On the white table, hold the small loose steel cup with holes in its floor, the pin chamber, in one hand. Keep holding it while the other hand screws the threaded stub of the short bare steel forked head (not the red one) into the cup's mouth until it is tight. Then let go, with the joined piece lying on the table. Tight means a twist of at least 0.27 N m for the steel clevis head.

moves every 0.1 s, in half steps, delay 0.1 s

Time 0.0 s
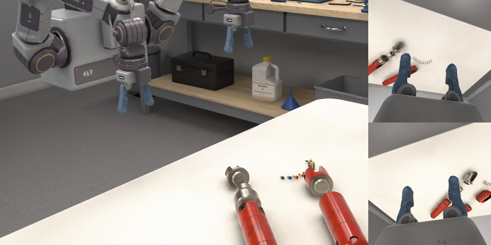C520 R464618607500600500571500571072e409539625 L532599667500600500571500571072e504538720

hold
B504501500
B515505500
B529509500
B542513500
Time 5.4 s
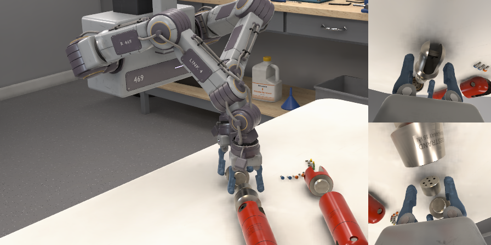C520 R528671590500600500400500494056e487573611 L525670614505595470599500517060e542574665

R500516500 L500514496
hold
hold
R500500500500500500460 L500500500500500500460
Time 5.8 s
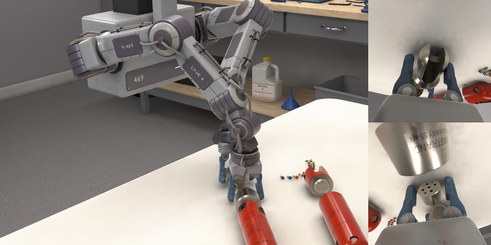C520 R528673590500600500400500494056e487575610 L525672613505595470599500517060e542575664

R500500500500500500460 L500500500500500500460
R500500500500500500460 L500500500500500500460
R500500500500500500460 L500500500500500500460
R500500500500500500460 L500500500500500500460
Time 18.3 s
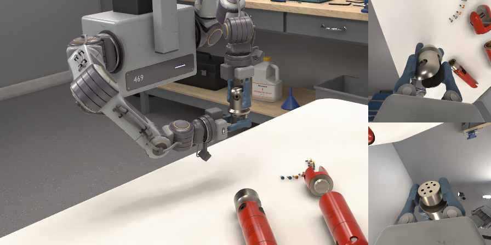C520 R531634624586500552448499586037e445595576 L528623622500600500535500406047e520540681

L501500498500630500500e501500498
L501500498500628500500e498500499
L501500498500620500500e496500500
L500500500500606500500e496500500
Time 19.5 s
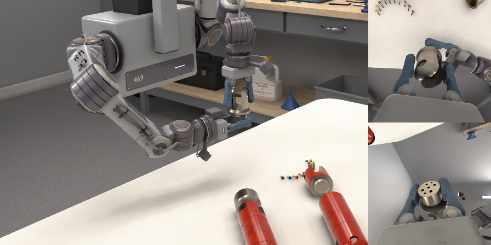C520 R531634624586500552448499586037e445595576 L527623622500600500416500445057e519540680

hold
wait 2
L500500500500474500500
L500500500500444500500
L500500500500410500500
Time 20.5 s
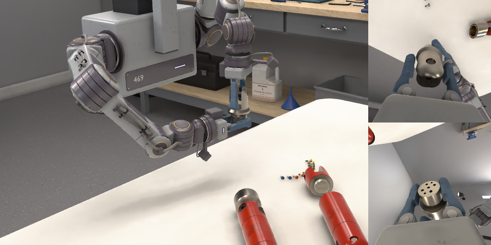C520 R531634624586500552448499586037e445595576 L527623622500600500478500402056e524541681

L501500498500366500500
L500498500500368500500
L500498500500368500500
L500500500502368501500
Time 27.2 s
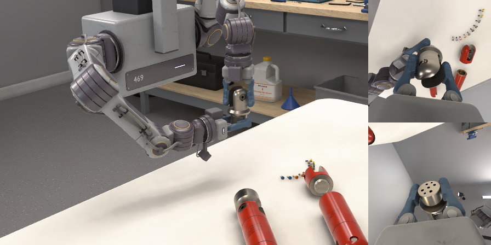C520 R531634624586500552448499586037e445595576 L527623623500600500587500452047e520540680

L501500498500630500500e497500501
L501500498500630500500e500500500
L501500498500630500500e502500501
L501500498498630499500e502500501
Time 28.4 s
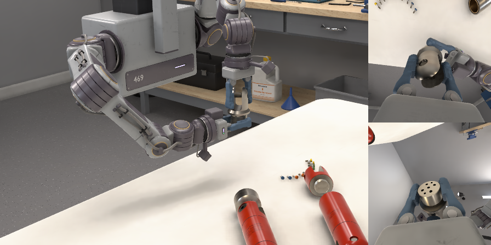C520 R531634624586500552448500586037e445595576 L528624622500600500419500441047e519540680

L501498498500510500509
L501498498
hold
L500500500
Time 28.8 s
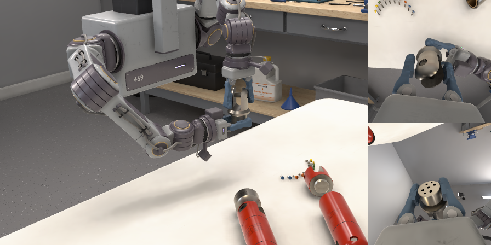C520 R531634624586500552448499586037e445595576 L528623622500600500417500445056e519540680

hold
hold
L500500500500474500500e513502501
L500500500500444500500
L501500498500410500500
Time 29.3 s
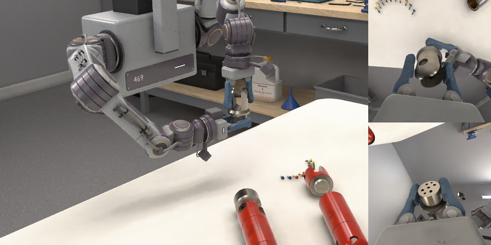C520 R531634624586500552448499586037e445595576 L527623622500600500421500438056e520540680

L501500498500386500500
L501500498500374500500
L500500500500368500500
L500500500500368500500
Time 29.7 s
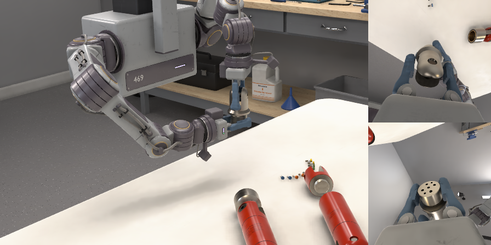C520 R531634624586500552448499586037e445595576 L528623622500600500478500402056e524541681

L500500500500368500500e531514496
L500500500500368500500
L500500500500366500500
L501500498500366500500
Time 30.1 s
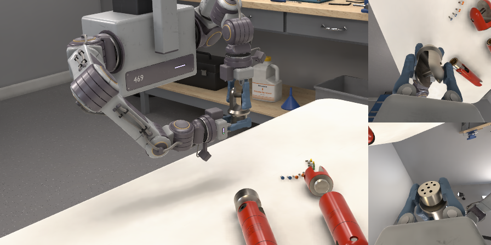C520 R531634624586500552448499586037e445595576 L527623622500600500557500418056e529543680

L500500500502368501500
L500500500502368501500
L501500498500368500500
L501500498500368500500
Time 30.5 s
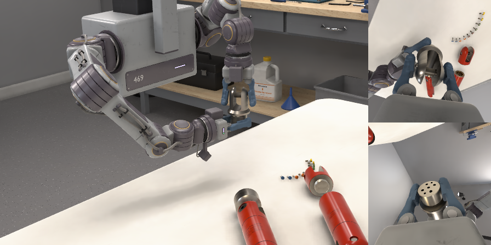C520 R531634624586500552448499586037e445595576 L527623622500600500600500495056e534547679

L500500500500366500500e527524491
L500500500500366500500
L500500500500368500500
L500500500500368500500
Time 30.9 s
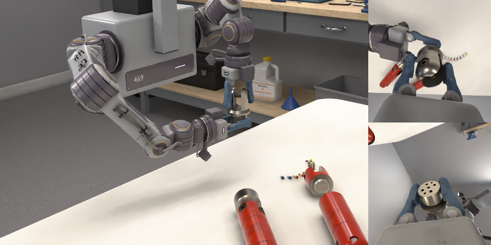C520 R531634624586500552448499586037e445595576 L527623622500600500572500570056e538551677

L501500498500368500500
L500500500500366500500e510512495
L501500498500366500500e503504499
L500500500500368500500
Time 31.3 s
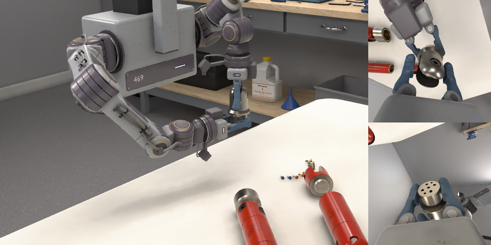C520 R531634624586500552448499586037e445595576 L527623622500600500498500600056e540553676

L500500500500368500500e500500500
L500500500500368500500e501498503
L501500498500366500500e499496502
L501500498500366500500e501498503
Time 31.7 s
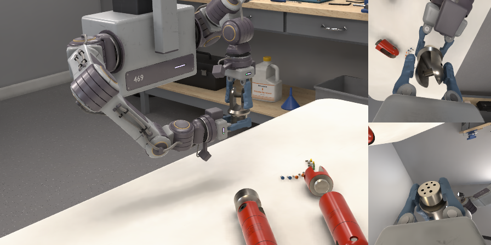C520 R531634624586500552448499586037e445595576 L527624622500600500433500574056e540553676

L500500500500366500500e501500503
L500500500500368500500
L500498500500370500500e506508499
L501498498500382500500e503502499
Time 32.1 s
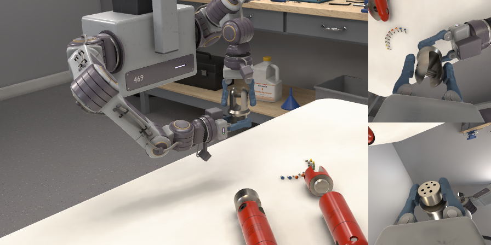C520 R531634624586500552448499586037e445595576 L527623622500600500400500492056e541554676

L503500499500400500500
L500500500500430500500
L500500500500456500500
L500500500500478500500
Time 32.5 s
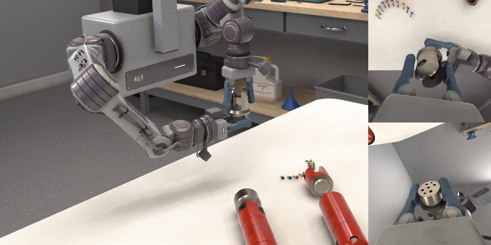C520 R531634624586500552448499586037e445595576 L527623622500600500415500447056e541554676

hold
hold
L500500500500500500460
L500500500500502500460
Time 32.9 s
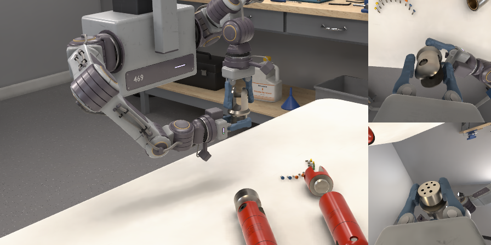C520 R531634624586500552448499586037e445595576 L527623622500600500419500442056e542555675

L500500500500502500460
L501500498500500500460
L501500498500500500490
L501500498500500500490
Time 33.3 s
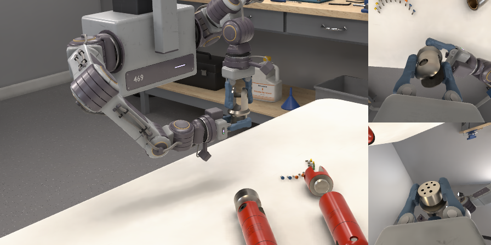C520 R531634624586500552448499586037e445595576 L527623622500600500418500442048e542555675

L500500500500500500490
hold
hold
hold
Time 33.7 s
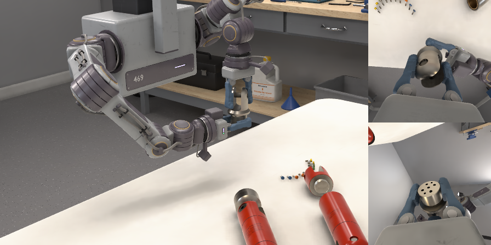C520 R531634624586500552448499586037e445595576 L527624622500600500418500442047e542555675

L501500498500526500500
L501500498500556500500
L501500498500588500500
L500500500498610499500
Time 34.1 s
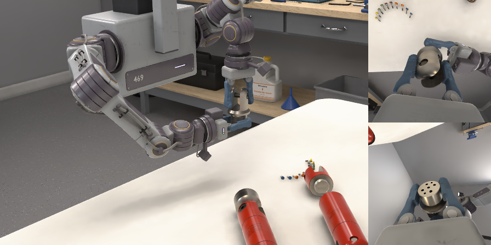C520 R531634624586500552448499586037e445595576 L528624622500600500408500460047e541554676

L500500500498624499500
L500500500498630499500
L501500498500630500500
L501500498500630500500
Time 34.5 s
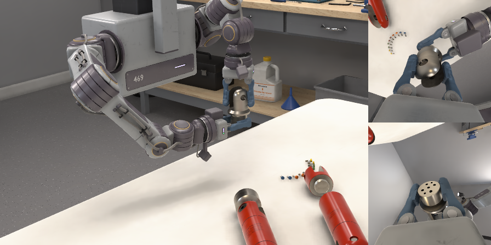C520 R531634624586500552448499586037e445595576 L527624622500600500410500543047e538550678

L501500498498630499500
L501500498498630499500
L501500498498630499500
L501500498498630499500
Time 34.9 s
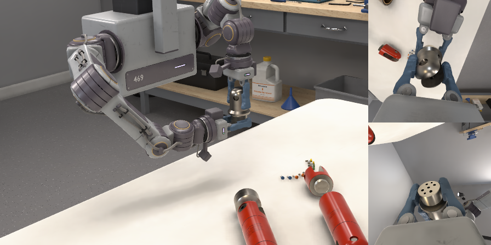C520 R531634624586500552448499586037e445595576 L527624622500600500458499591047e535547679

L501500498498630499500
L501500498498630499500
L501500498498630499500
L501500498498630499500
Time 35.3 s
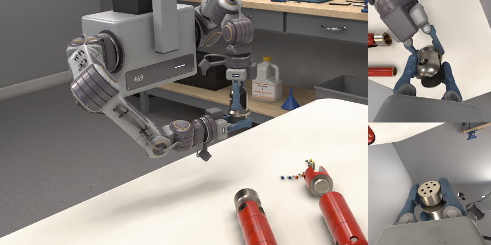C520 R531634624586500552448500586037e445595576 L527624622500600501536500593047e531544680

L501500498498630499500
L501500498498630499500
L501500498498630499500
L501498498498630499500
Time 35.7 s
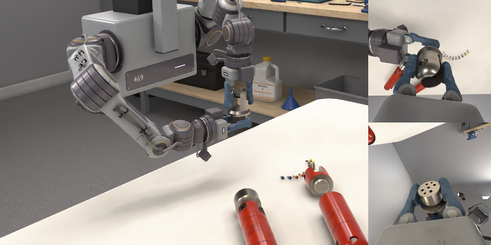C520 R531634624586500552448499586037e445594576 L528624623500600500596500529047e525541680

L499500497500630500500
L499500497500630500500
L499500497500632500500e488498500
L501500498497632501500
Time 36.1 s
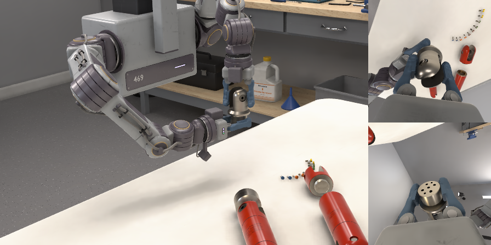C520 R530634624586500552448499586037e445595576 L527624622500600501587500451047e520540680

L501500498499630502500e503500502
L501500498500630500500e503500502
L499500497500630500500e506500501
L501500498498630499500e502500501
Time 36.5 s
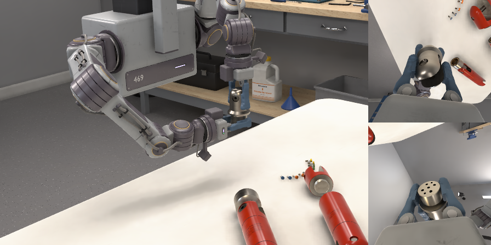C520 R531634624586500552448499586037e445595576 L528624622500600501526501403047e520540680

L500500500500630500500e499500502
L500500500500628500500e497500501
L501500498500618500500
L501500498500606500500e497498501
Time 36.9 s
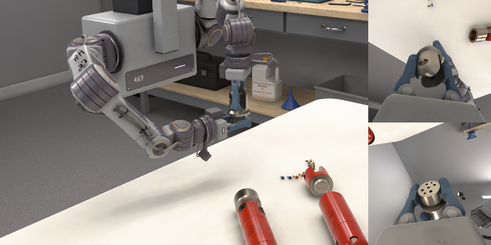C520 R531634624586500552448499586037e445595576 L528624622500600501450500413047e520540680

L501500498498582499500
L500500500498560499500
L500500500500538500500e503500502
L501498498500522500510
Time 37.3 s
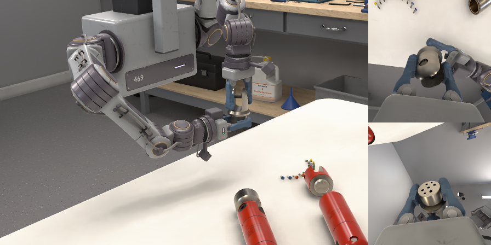C520 R531634624586500552448499586037e445595576 L527624623500600500419500441047e519540680

L501498498500510500509
hold
hold
hold
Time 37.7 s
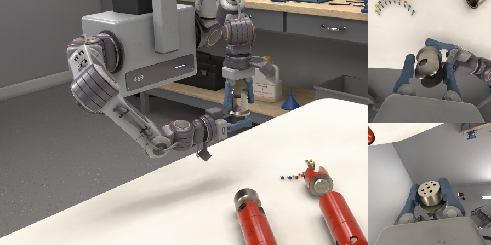C520 R531634624586500552448499586037e445595576 L528624622500600500417500445056e520540680

hold
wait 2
L500500500500474500500
L500500500500444500500
L500500500500410500500
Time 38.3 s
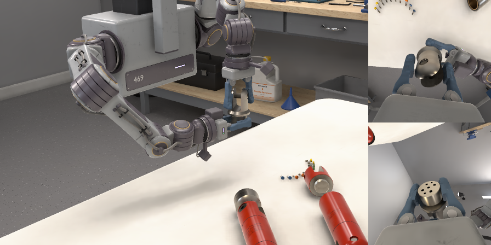C520 R531634624586500552448499586037e445595576 L527624622500600500425500434056e521540680

L501500498500386500500
L501500498500374500500e533508500
L501500498500368500500
L500500500500368500500
